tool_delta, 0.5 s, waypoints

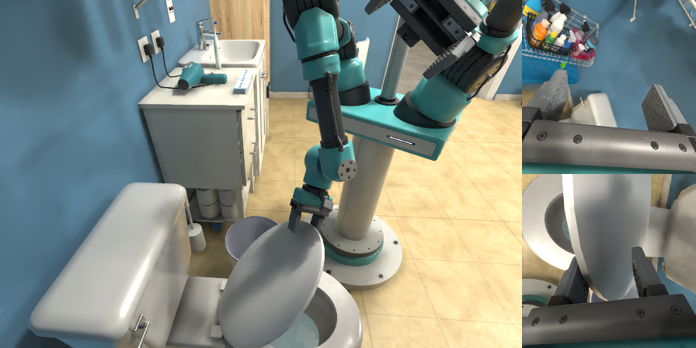R 102 583 512, -28 83 -47, -91 -39 -15, 54. L 174 69 359, -68 18 -71, -65 -60 47, 94. Camera 868, -1 61 79, 100 2 0

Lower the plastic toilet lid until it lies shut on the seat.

R496397563497492482512 L500500500
